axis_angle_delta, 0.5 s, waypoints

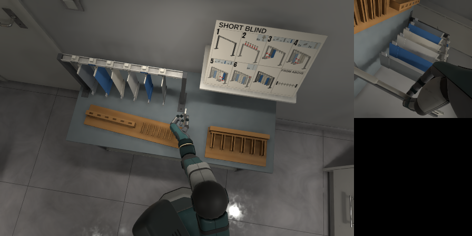R 168 586 224, 68 66 -32, -68 73 6, 0, tips 15 36 124, 16 54 126, 6 45 65. Base. Camera 14 306 1316, 10 25 -96, 94 -34 1

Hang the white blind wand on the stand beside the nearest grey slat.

position: 0.4 12.1 2.8; rotation: 0.57 0.82 -0.07 9.4; thumb: 0.1 0.7 -0.1; index: 0.1 -0.6 -0.3; middle: 0.0 0.0 0.0
base: 0.0 0.0 0.0
